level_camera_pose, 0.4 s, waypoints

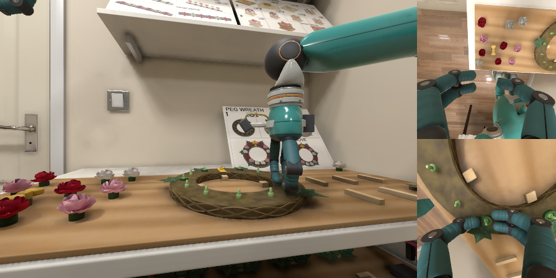R 140 89 288, 0 100 -1, 25 1 97, 19, tips 0 -19 130, 12 16 130, -12 18 132. L -343 -198 243, 0 100 0, 99 0 16, 32, tips 0 25 130, 12 -24 131, -12 -24 131. Base. Head -9 0. Camera 980, 0 0 100, 100 0 0
R535522322500600499525501597019t500500500i500500500m500500500 L414450311500600500599500516032t500500500i500500500m500500500 B500500500 E500500

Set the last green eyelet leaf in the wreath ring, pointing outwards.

R535522322500600499525501597022t500499500i500503501m500501499
